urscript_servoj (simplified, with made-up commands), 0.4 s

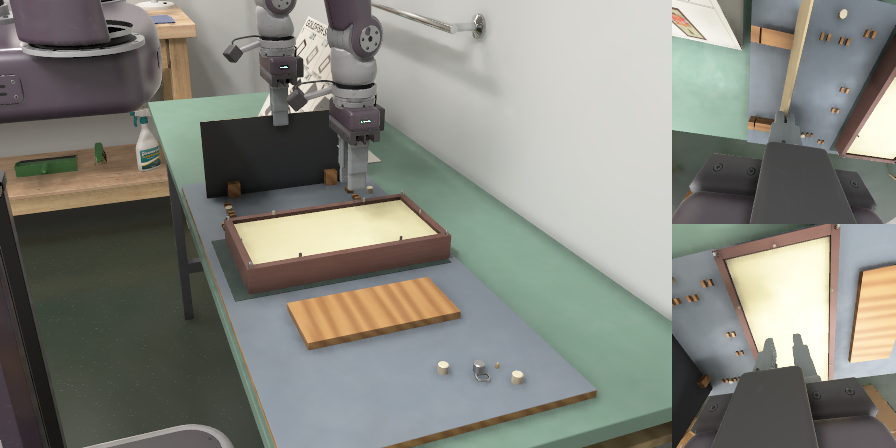R joints -19 47 29 88 1 16 17, 429 -63 133, 0 0 -100, 1 -100 0, 26. L joints 4 20 61 84 1 15 -4, 382 211 158, 0 0 -100, 0 -100 0, 2. Torso joints 832. Base. Camera 83 -977 524, 30 85 -44, 94 -33 0
right: servoj([-0.3263, 0.8223, 0.5082, 1.5289, 0.0138, 0.2794, 0.3015])
right: rq_move(184)
left: servoj([0.0697, 0.3461, 1.0697, 1.4635, 0.0097, 0.2578, -0.0783])
left: rq_move(251)
set_torso([0.832])
set_base([0.000, 0.000, 0.0000])

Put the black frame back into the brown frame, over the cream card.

right: servoj([-0.1207, 0.7880, 0.4649, 1.5118, -0.0065, 0.3756, 0.1154])
left: servoj([0.0693, 0.3248, 1.0662, 1.4792, 0.0110, 0.2657, -0.0800])
left: rq_move(255)
set_base([0.000, 0.000, -0.0001])
